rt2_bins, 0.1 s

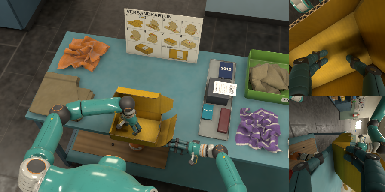R 387 -197 840, 4 97 -25, 1 25 97, 42, tips 0 -32 145, 12 30 146, -12 25 146. L 457 21 819, 0 1 -100, 53 85 0, 46, tips 0 32 145, 12 -31 146, -12 -30 146. Base. Camera -241 -280 2287, 52 16 -84, 22 -97 -5

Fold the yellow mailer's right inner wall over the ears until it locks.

0 136 134 138 125 129 130 157 128 128 128 128 128 128 128 129 128 128 128 128 128 128 128 142 128 128 128 128 128 128 128 128 128 128 128 128
